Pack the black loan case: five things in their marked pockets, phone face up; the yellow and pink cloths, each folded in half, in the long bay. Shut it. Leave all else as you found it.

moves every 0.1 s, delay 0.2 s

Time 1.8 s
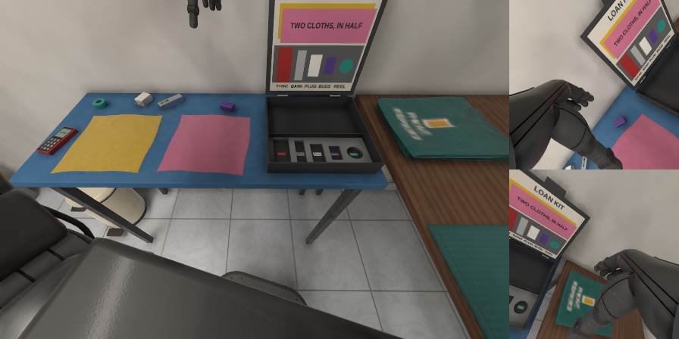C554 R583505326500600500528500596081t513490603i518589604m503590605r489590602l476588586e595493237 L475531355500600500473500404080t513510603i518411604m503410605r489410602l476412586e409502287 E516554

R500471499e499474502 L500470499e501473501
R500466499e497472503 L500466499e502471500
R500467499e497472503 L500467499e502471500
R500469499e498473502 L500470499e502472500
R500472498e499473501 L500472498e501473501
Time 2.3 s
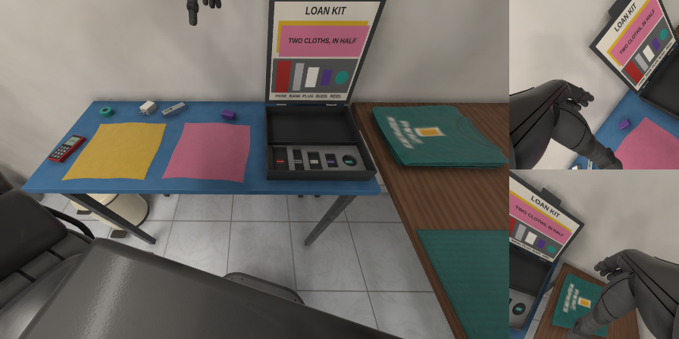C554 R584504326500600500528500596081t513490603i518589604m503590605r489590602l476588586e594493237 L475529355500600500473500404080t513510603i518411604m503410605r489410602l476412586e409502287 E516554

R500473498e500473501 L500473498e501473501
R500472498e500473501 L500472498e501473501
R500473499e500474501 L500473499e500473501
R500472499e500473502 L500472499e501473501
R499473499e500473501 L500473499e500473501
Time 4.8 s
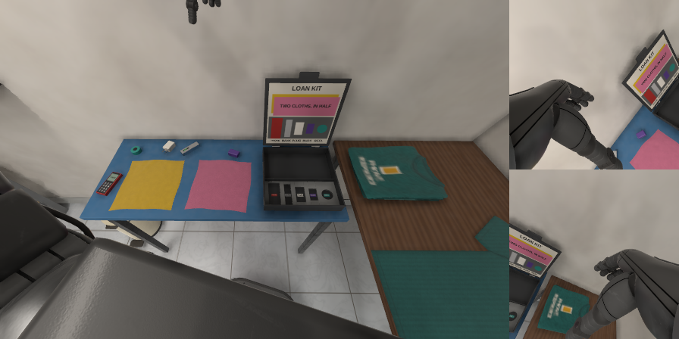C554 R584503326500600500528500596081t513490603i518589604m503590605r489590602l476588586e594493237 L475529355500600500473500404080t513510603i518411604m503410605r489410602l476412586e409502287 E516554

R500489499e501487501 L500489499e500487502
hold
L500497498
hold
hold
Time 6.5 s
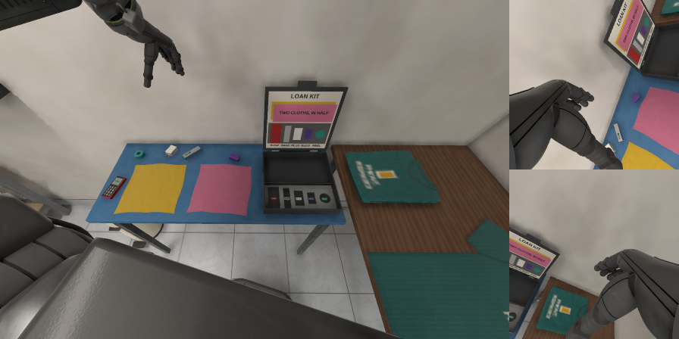C554 R584505326500600500528500596081t513490603i518589604m503590605r489590602l476588586e595493236 L442566354481598489448481417080t513510603i518411604m503410605r489410602l476412586e388525283 E516554

L486616429490542496500
L505606424493542492500e491584451
L520591423496540488500e501578451
L532575427499537485500e508570452
L539558434502533484500e514560455
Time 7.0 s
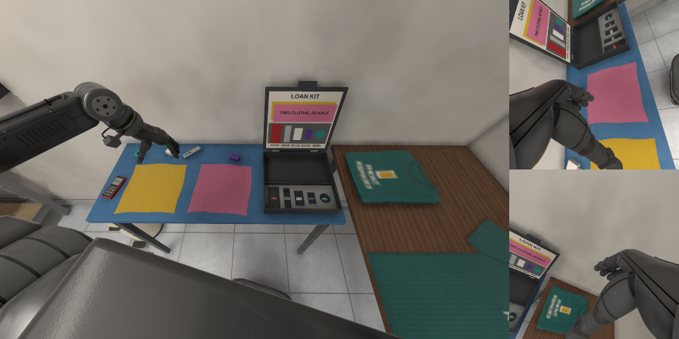C554 R584505326500600500528500596081t513490603i518589604m503590605r489590602l476588586e595493237 L428615330474596487413471460080t513510603i518411604m503410605r489410602l476412586e376563267 E516554

L540543445504528485500e516550461
L536530456504522486500e516539468
L528519469504515489500e513527477
L517510481e509516486
L509504491501504497500
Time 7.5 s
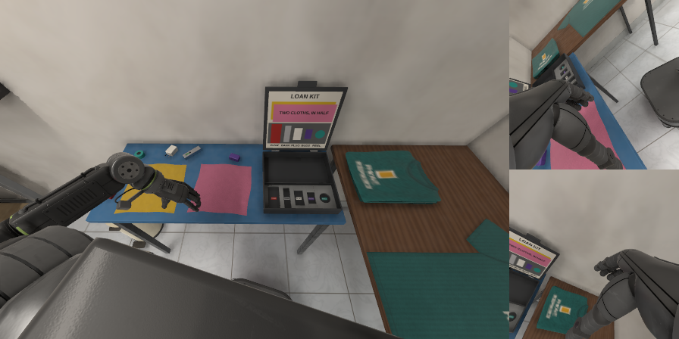C554 R584505326500600500528500596081t513490603i518589604m503590605r489590602l476588586e595493237 L442640305491600498400491504080t513510603i518411604m503410605r489410602l476412586e381587249 E516554

hold
hold
hold
hold
hold
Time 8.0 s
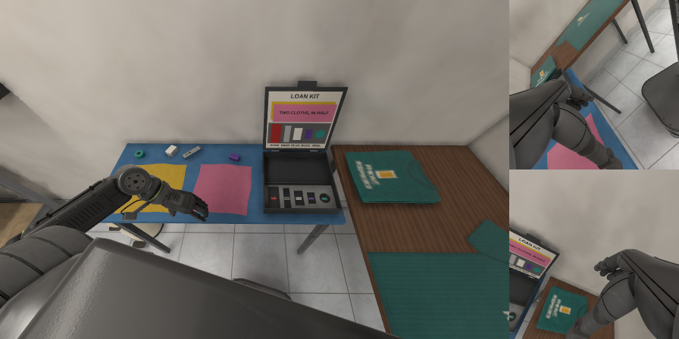C554 R584505326500600500528500596081t513490603i518589604m503590605r489590602l476588586e595493237 L447643300497600500401497511080t513510603i518411604m503410605r489410602l476412586e383591246 E516554

L500499498
hold
L500498498
hold
L500499498
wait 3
B500501500
B502507498
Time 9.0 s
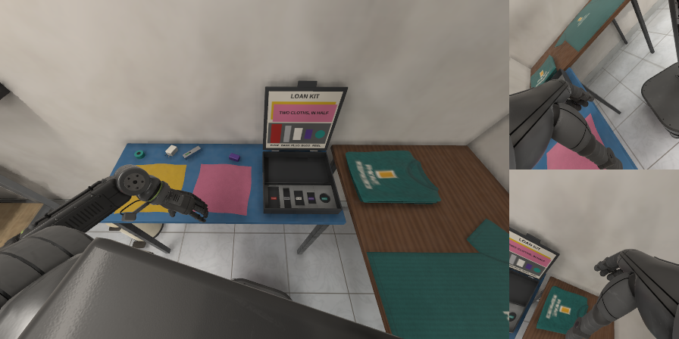C554 R584505326500600500528500596081t513490603i518589604m503590605r489590602l476588586e595493237 L447642300497600500401497511080t513510603i518411604m503410605r489410602l476412586e383591245 E516554

B504516496
B507526494
B509535493
L495501501500500499500 B511543491
B513550490
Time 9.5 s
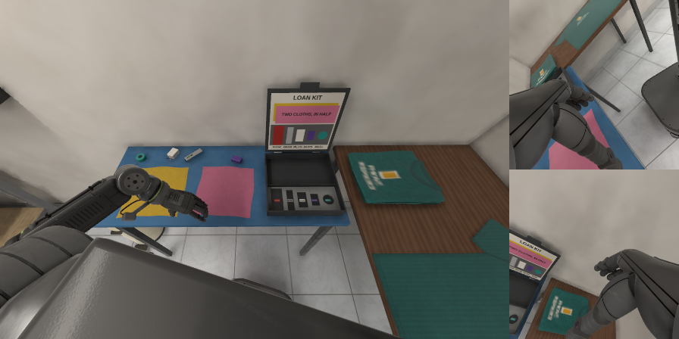C554 R583505327499600500528500596081t513490603i518589604m503590605r489590602l476588586e595493238 L446642300496600500401496511080t513510603i518411604m503410605r489410602l476412586e383591245 E516554

B515555488
B516558487
B516559487
B516560487
B515559487
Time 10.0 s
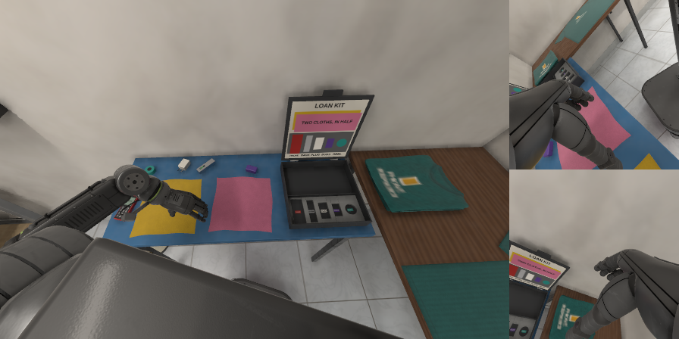C554 R584505326500600500528500596081t513490603i518589604m503590605r489590602l476588586e598493236 L446642300497600500401497511080t513510603i518411604m503410605r489410602l476412586e386591243 E516554

B515556488
B514552489
B512546490
L503499499 B510539491
B508531493
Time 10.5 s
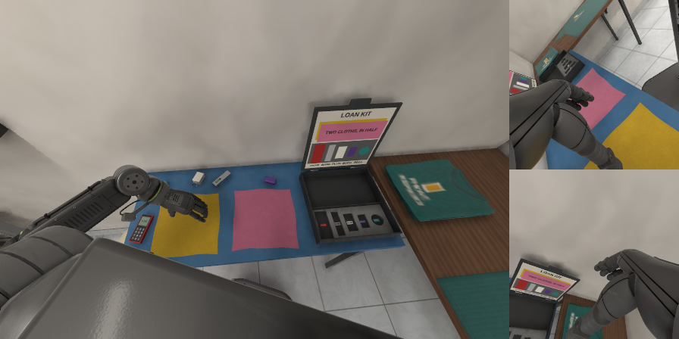C554 R584505326500600500528500596081t513490603i518589604m503590605r489590602l476588586e598493236 L447643300497600500401497511080t513510603i518411604m503410605r489410602l476412586e386591243 E516554

B505522496
B503512498
hold
hold
hold
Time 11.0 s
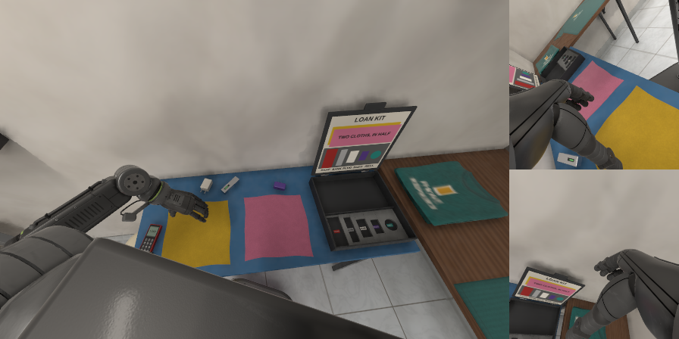C554 R584505326500600500528500596081t513490603i518589604m503590605r489590602l476588586e597493236 L447643299497600500401497511080t513510603i518411604m503410605r489410602l476412586e384591244 E516554

hold
hold
hold
hold
hold
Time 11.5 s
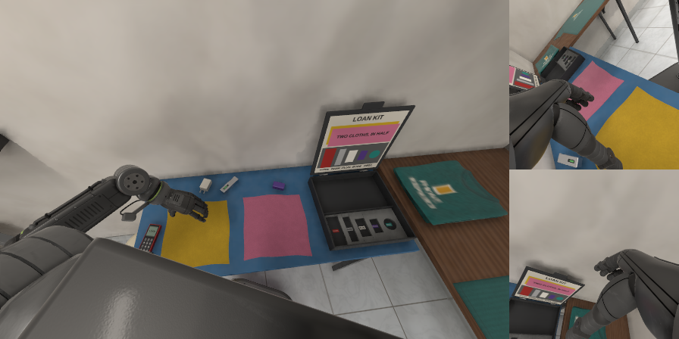C554 R584505326500600500528500596081t513490603i518589604m503590605r489590602l476588586e595493237 L447642300497600500401497511080t513510603i518411604m503410605r489410602l476412586e383591245 E516554

hold
L491504497t500496501i500505501m500505500r500505500l500503502e495491498
L479509496e491484494
L461517495i500505501m500505500r500505500l500503502e491483485
L447523493t500497501i500501500m500501500r500504500l500503502
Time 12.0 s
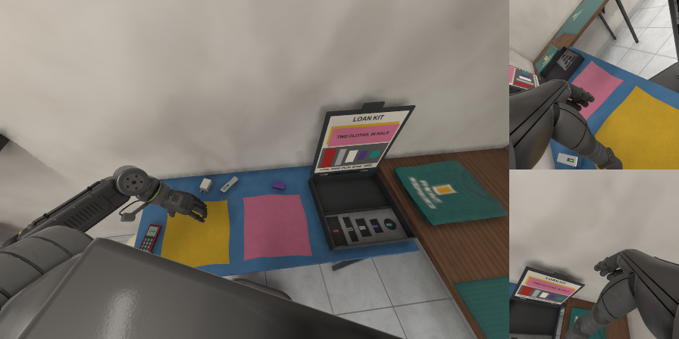C554 R584505326500600500528500596081t513490603i518589604m503590605r489590602l476588586e595493237 L445643300497600500401497511080t513509604i518414605m503413605r490413602l476413587e382591245 E516554

L436528492t500489502i500505501m500502500
L431532491t500497500i500502500m500502500
L431535491t500492501i500504501m500503500
L436537491t500483500i500509501m500506500e500498495
L447535492t500499500i500501500m500501500e497495504
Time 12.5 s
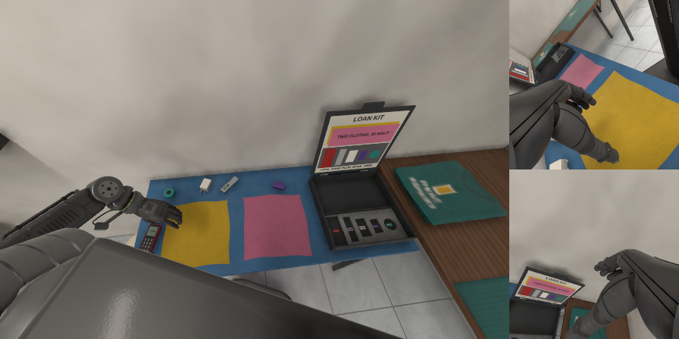C554 R584505326500600500528500596081t513490603i518589604m503590605r489590602l476588586e595493237 L422654297498600500401498511069t513500605i518419606m503417605r490418602l476417589e381586237 E516554

L458533493t500507499i500497499e498498508
L468531495
L476531496
L484529497
L490526498501501501500
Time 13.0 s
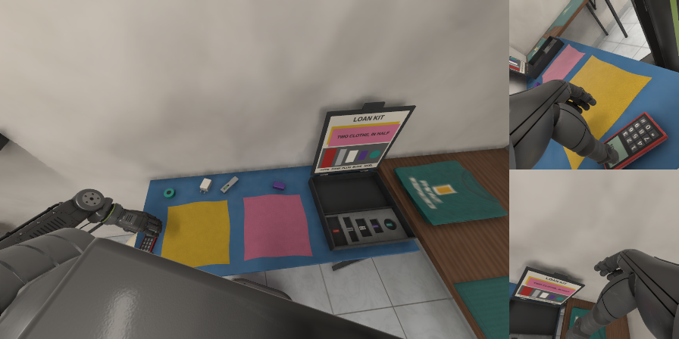C554 R584505326500600500528500596081t513490603i518589604m503590605r489590602l476588586e595493237 L403668295498600500401498511070t513501605i518419606m503419605r490418602l476417589e381586237 E516554

L495517498
L499509499
L500503499500500501500
hold
hold
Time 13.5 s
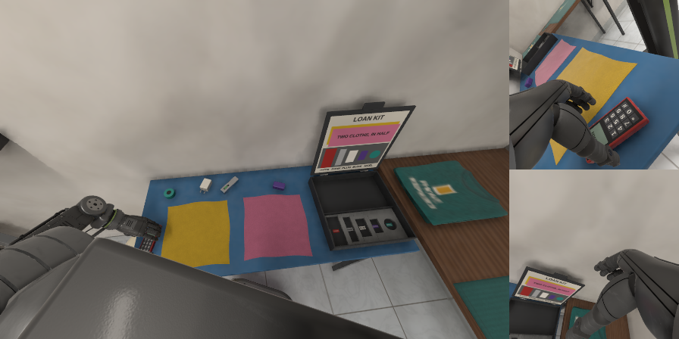C554 R584505326500600500528500596081t513490603i518589604m503590605r489590602l476588586e595493237 L399677295497600501401497512071t513503605i518419605m503419605r490418602l476417589e383591239 E516554

hold
L501506499t500497500i500504500m500505500r500505500l500502501
L501514500
L501519500i500504500m500505500r500505500l501503501
L501518500t500498499i500504500m500505500r500505500l501504502
L501512499t500497500i500504500m500505500r500505500
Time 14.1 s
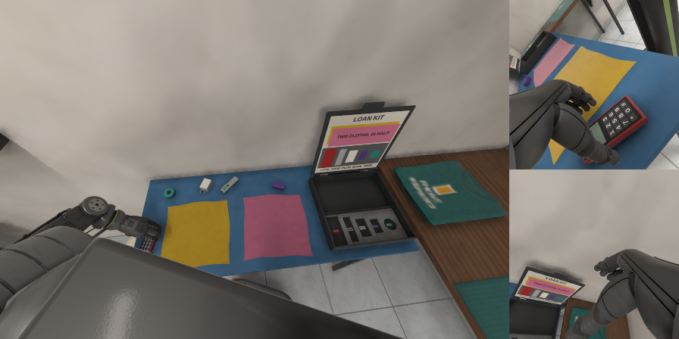C554 R584505326500600500528500596081t513490603i518589604m503590605r489590602l476588586e595493237 L399679295497600500401497512066t513501605i518422605m504422605r490421602l476419589e384593240 E516554

Li500504500m500505500r500505500l500505502
Lt500495500i500504500m500505500r500505500l500508501
Lt500497500i500505500m500505500r500505500
Lt500497500i500505500m500505500r500505500
Lt500496500i500505500m500505500r500505500l500504500
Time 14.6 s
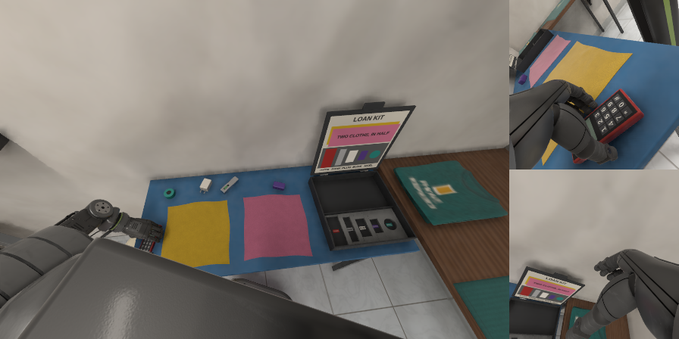C554 R584505326500600500528500596081t513490603i518589604m503590605r489590602l476588586e595493237 L399684295497600500401497512056t513497605i518427605m504429605r490428602l477426592e386596242 E516554

Li500505500m500502500r500505500l500505500
Li500505500m500499500r500505500l500505500
Lt500496500i500505500r500505500l500504500
Lt500500499i500501500m500501500r499500500l500504500
Lt500493499i500503499m500503499r500501500
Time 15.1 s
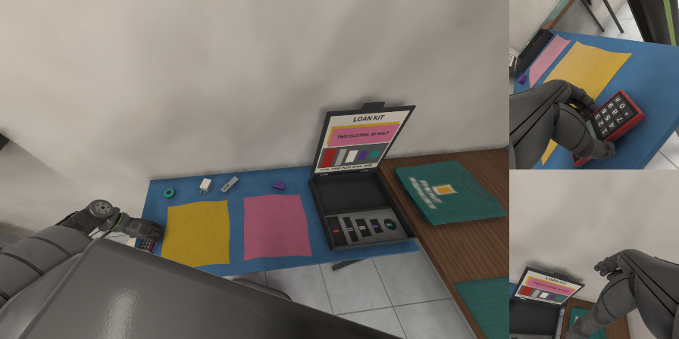C554 R584505326500600500528500596081t513490603i518589604m503590605r489590602l476588586e595493237 L399684295497600500401497512045t513492605i517435605m504434605r490435602l477434592e386596242 E516554

Lt500485498i500506499m500505499r500502500
Lt501480498i500509499m500505499
Lt501482498i500509499r500503499
Lt500481497i500512498m500506499r500504499l500502500
hold
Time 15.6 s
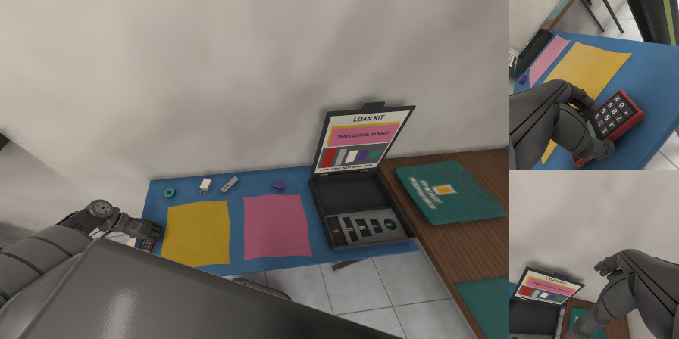C554 R584505326500600500528500596081t513490603i518589604m503590605r489590602l476588586e595493237 L399684295497600500401497512041t513489604i518436605m504435605r489436603l477438592e386596242 E516554

L500495499
L500487499
L500476499
L501465499
L501458499
L501454499
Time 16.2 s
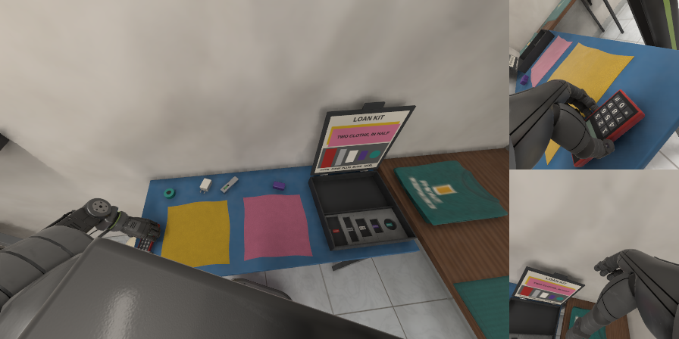C554 R584505326500600500528500596081t513490603i518589604m503590605r489590602l476588586e595493237 L399680295497600500401497512041t513489604i518436605m503436605r489436602l477440592e385594240 E516554

L501453499e487472490
L501452499
L501457499
L500465499
L500476499
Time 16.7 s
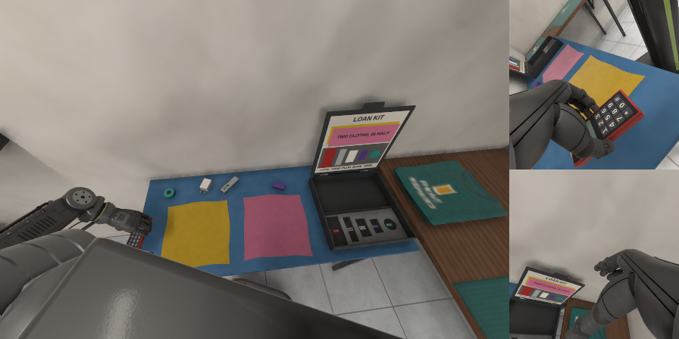C554 R584505326500600500528500596081t513490603i518589604m503590605r489590602l476588586e595493237 L399662295496600501401496512041t513490604i518436605m503436605r489436602l477440592e379583236 E516554

hold
L500494499
hold
hold
hold
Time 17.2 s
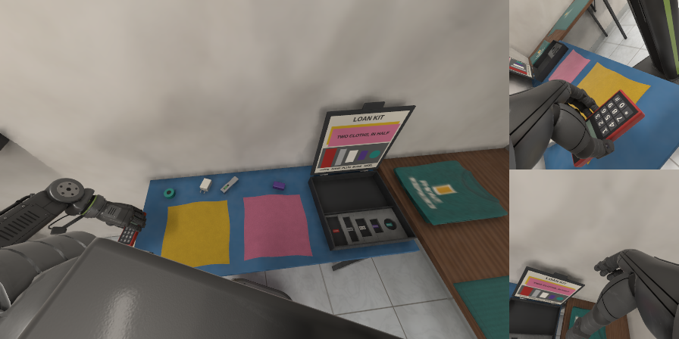C554 R584505326500600500528500596081t513490603i518589604m503590605r489590602l476588586e595493237 L399653295497600500401497512041t513490604i518436605m503436605r489436602l477440592e378579233 E516554

B501497499
B505490496
B510479491
B515467487
B520458483
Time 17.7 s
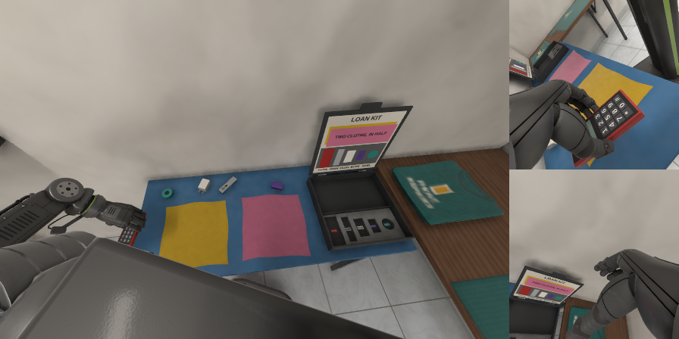C554 R584504326500600500528500596081t513490603i518589604m503590605r489590602l476588586e596493238 L400653295497600500401497512041t513490604i518436605m503436605r489436602l477440592e379579233 E516554

B524451480
Lt499481497r501503499 B525445478
B526442477
B527442477
B526444478
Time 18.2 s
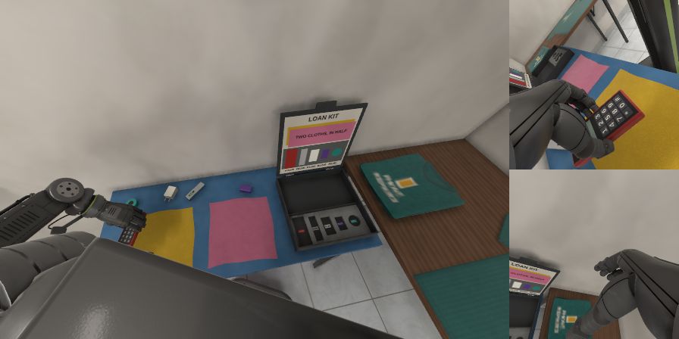C554 R584505326500600500528500596081t513490603i518589604m503590605r489590602l476588586e592493237 L399652295497600500401497512041t513490604i518436605m503436605r489436602l477440592e374579231 E516554

B523449479
B520456482
B517464485
B512474490
B507486494
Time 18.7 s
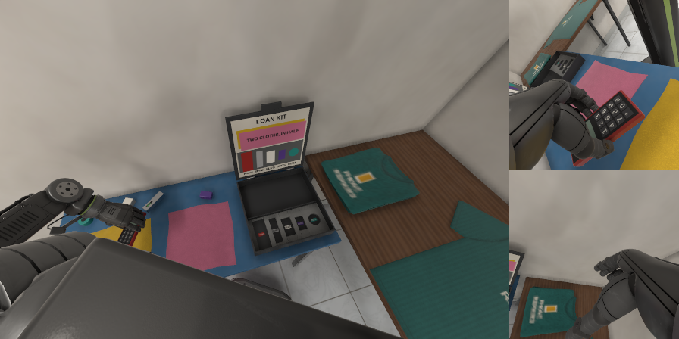C554 R583505326499600500528500596081t513490603i518589604m503590605r489590602l476588586e591493237 L398652294496600500401496512041t513490604i518436605m503436605r490436602l477440592e374579232 E516554

hold
L496501499
hold
hold
hold
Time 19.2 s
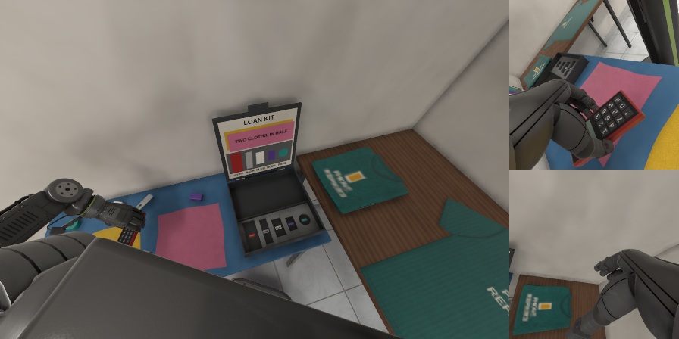C554 R583505326500600500528500596081t513490603i518589604m503590605r489590602l476588586e595492237 L399653295497600500401497512041t513490604i518436605m503436605r490436602l477440592e379579233 E516554

hold
hold
hold
hold
hold
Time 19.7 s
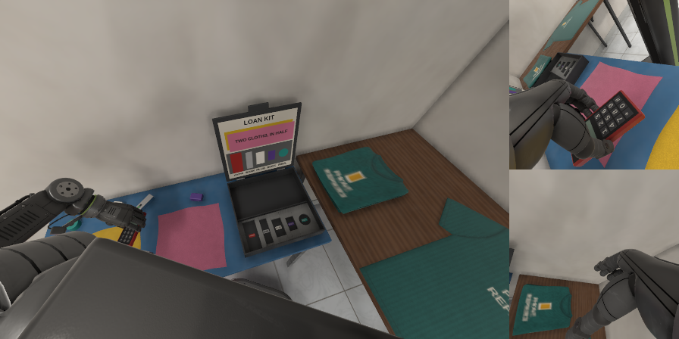C554 R584505326500600500528500596081t513490603i518589604m503590605r489590602l476588586e594493237 L399652295497600500401497512041t513490604i518436605m503436605r490436602l477440592e378579233 E516554

hold
hold
L511500499500499500500
L523501499500498500500
L541504500500496500500
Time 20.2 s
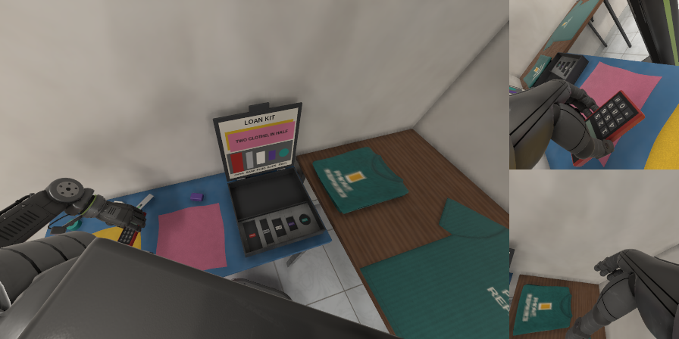C554 R584505326500600500528500596081t513490603i518589604m503590605r489590602l476588586e595493237 L399653295497600500401497512041t513490604i518436605m503436605r490436602l477440592e378579233 E516554

L555505501500494500500
L568506502500492500500
L575506502501492499500e503511513
L579507502501491499500e504515518
L579507501501491499500e508521521
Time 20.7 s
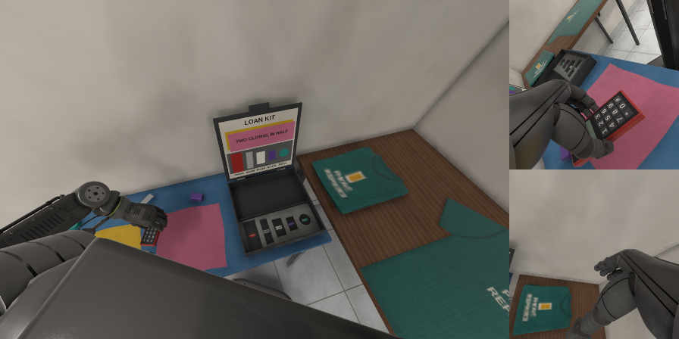C554 R584505326500600500528500596081t513490603i518589604m503590605r489590602l476588586e595493237 L422655296496600499400496504041t513490604i518436605m503436605r490436602l477440592e379582235 E516554

L580507501501491499500t501481497i499511498m500506499r500503500e515532521
L580506501501491498500e524542518
L580506502501491498500e534552514
L580506502501491498500e544556511
L581508503501491499500e553558509
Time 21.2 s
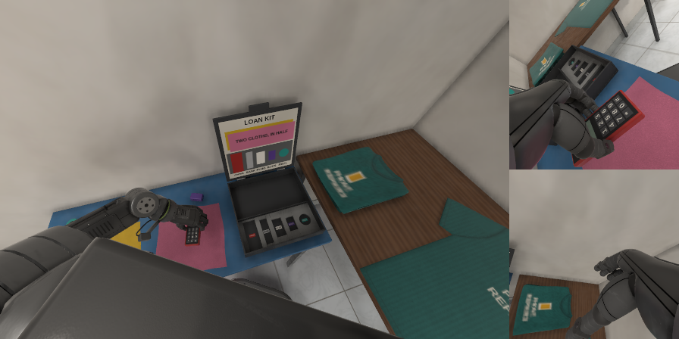C554 R584505326500600500528500596081t513490603i518589604m503590605r489590602l476588586e595493237 L451659296496600499400496492041t513490604i517436605m503436605r490436602l477440592e383592242 E516554

L579510503501492499500e560555507
L572513502501493499500
L562515502501494499500
L549517501501495499500
L537518500500496500500
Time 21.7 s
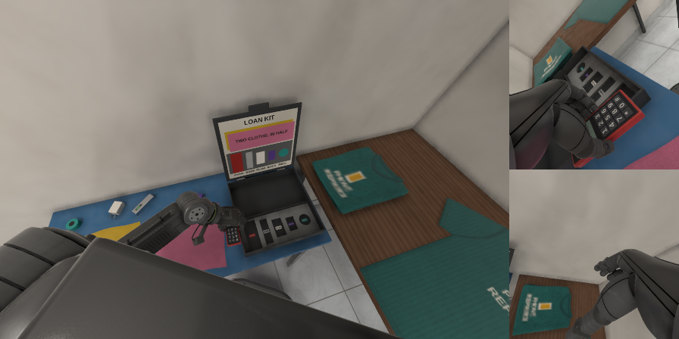C554 R584505326500600500528500596081t513490603i518589604m503590605r489590602l476588586e594493237 L484665298497600499402496480041t513490604i517436605m503436605r490436602l477440592e408617246 E516554

L528520500500497500500
L521523500
L514524499501498499500
L509522499
L504515499
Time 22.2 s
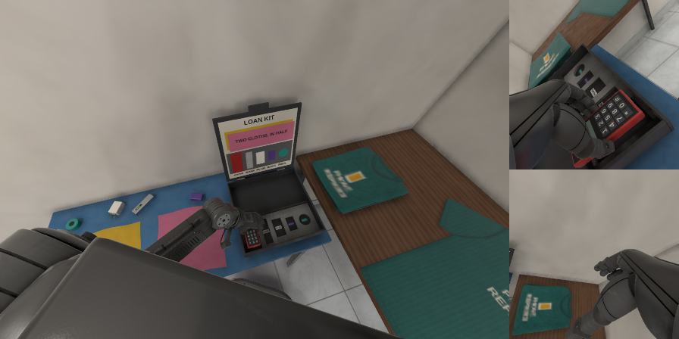C554 R584505326500600500528500596081t513490603i518589604m503590605r489590602l476588586e594493237 L496673298496600499403496476041t513490604i517436605m503436605r490436602l477440592e418623246 E516554

hold
L500502500500500500500
hold
hold
hold
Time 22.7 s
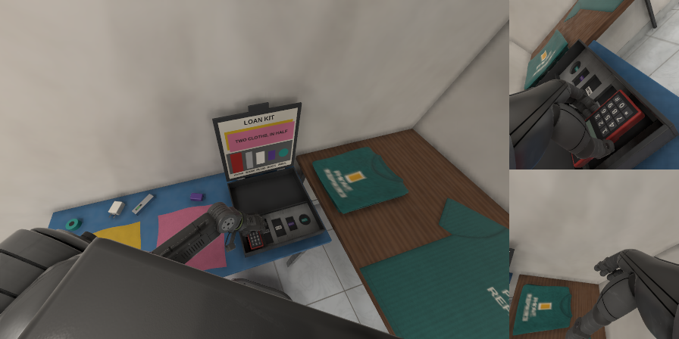C554 R584505326500600500528500596081t513490603i518589604m503590605r489590602l476588586e595493237 L497677299497600499403497475041t513490604i517436605m503436605r490436602l477440592e421624246 E516554

L499499499
hold
L498499499
Lt499481497
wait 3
L499502499
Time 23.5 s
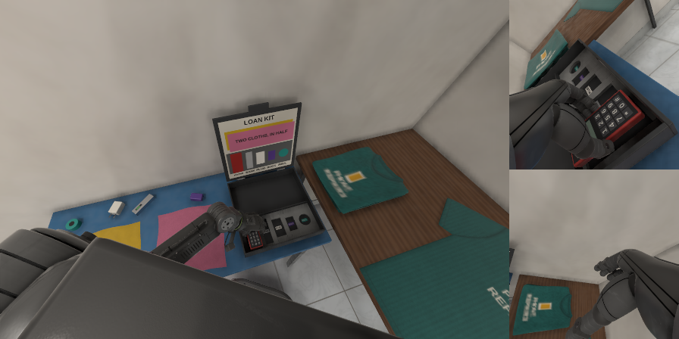C554 R584505326500600500528500596081t513490603i518589604m503590605r489590602l476588586e595493237 L497677299497600499403497475041t513490604i517436605m503436605r490436602l477440592e421624246 E516554

L497504498500499499500
L497505498
L498506498
L499506499
L500506499
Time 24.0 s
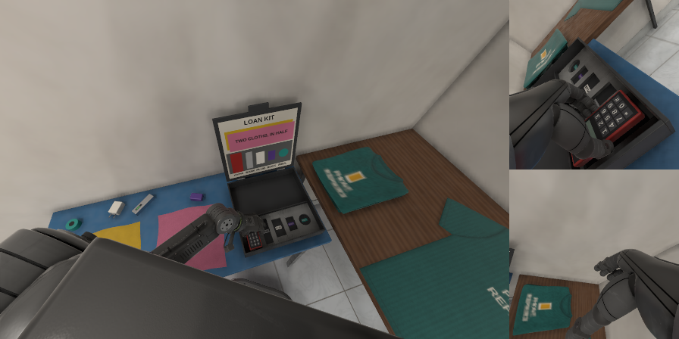C554 R584505326500600500528500596081t513490603i518589604m503590605r489590602l476588586e595493237 L496679298498600499403498474041t513490604i517436605m503436605r490436602l477440592e420623245 E516554

L500505499
L500504499
hold
hold
hold
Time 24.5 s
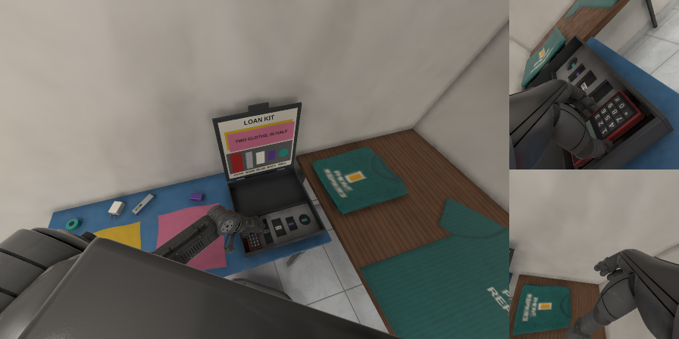C554 R584505326500600500528500596081t513490603i518589604m503590605r489590602l476588586e594493237 L496681298498600499403498474041t512490604i517436605m503436605r490436602l477440592e421624245 E516554

L500500500499500503500t500489499i500507499m500504499r500502500
L501500500499500505500t500498500i500501500m500501500r500501500
L501500500499500505500t500501500i500499500m500499500r500499500l500499500
Lt500501500i500498500m500498500r500498500l500498500
L500500499t500501500i500497500m500497500r500497500l500497500
L501498500t500501500i500496500m500496500r500497500l500496500
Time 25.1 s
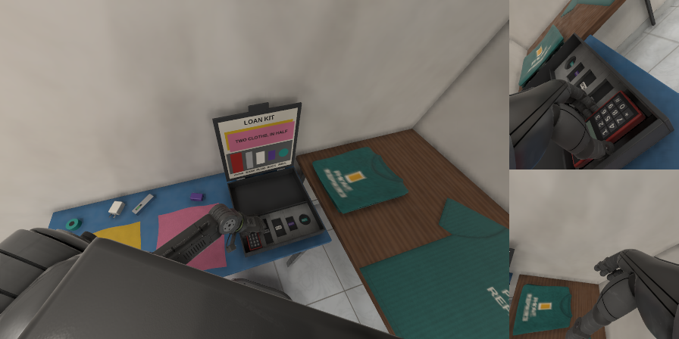C554 R584505326500600500528500596081t513490603i518589604m503590605r489590602l476588586e595493237 L497681298494600498404494474043t512492605i517437605m503436605r489436602l477440592e422624246 E516554

L501489500t500503500i500491500m500493500r500493500l500493500
L499478500t500502500i500491500l500490500
L493466501500497500500t501500500i500495500e493497496
L484460503500493500500t500499500i500499500m500499500l500495500e488496493
L467463508500484500500t500498500i500501500l500498500e481492485
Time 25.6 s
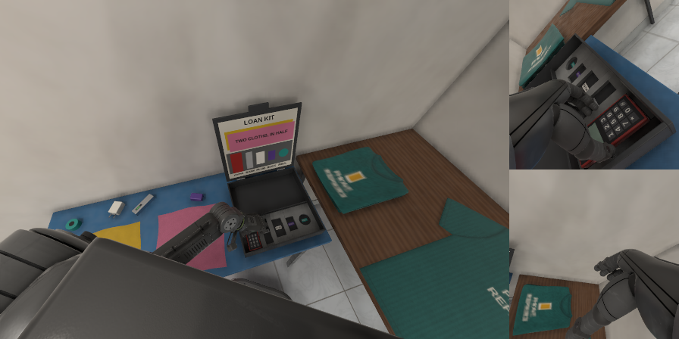C554 R584505326500600500528500596081t513490603i518589604m503590605r489590602l476588586e594493237 L497678298493600498404493474053t512495605i517429605m503429605r489429602l477432592e422624246 E516554

L451470512501476500500e476489477
L437482516501468500500e475486467
L428491519502462500500e480485461
L424497520502457500500e489487458
L421499521502454501500e500491459
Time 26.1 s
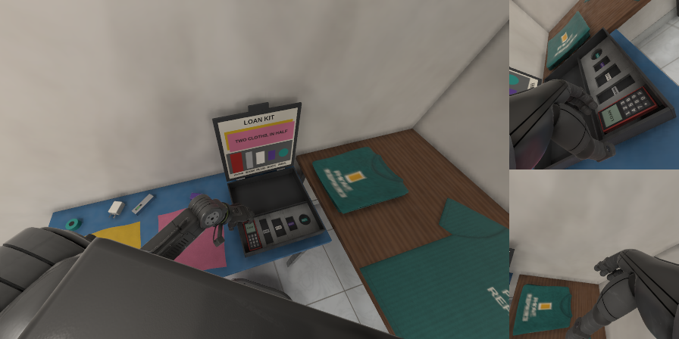C554 R584505326500600500528500596081t513490603i518589604m503590605r489590602l476588586e594493237 L483665302494600497413493452052t513493605i517428605m503428605r489428602l477426592e414620239 E516554

L421500520502452501500e511496462
L420500520502451501500e521501469
L420501520502450501500e528506477
L420501520502449502500e530509488
L421501519502449502500e521509500
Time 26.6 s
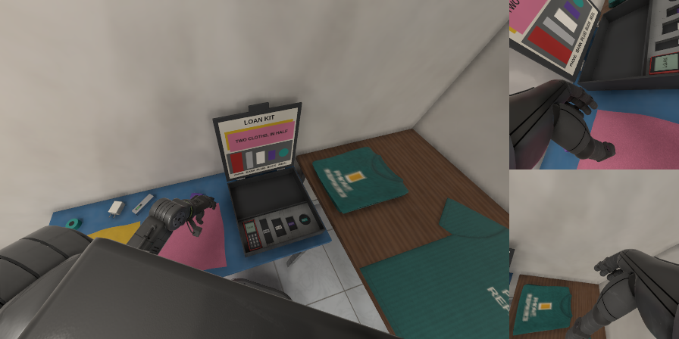C554 R584505326500600500528500596081t513490603i518589604m503590605r489590602l476588586e595493237 L452664311498600496459495409052t513493605i517428605m503428605r489428602l477426592e414617224 E516554

L421501519502449502500e516510511
L421500520502450501500e506509520
L421500520502451501500e506511528
L421500520502453501500e507512535
L423501520502456501500e508511541
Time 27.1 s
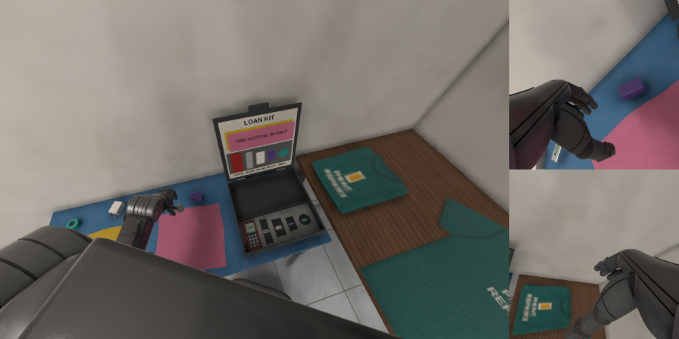C554 R584505326500600500528500596081t513490603i518589604m503590605r489590602l476588586e595493237 L420664320500600497529497404052t513493605i517428605m503428605r489428602l477426592e422621224 E516554

L430506518502462501500
L440512515502468501500
L455520511501477502500
L469526507501484502500
L482528504500491501500
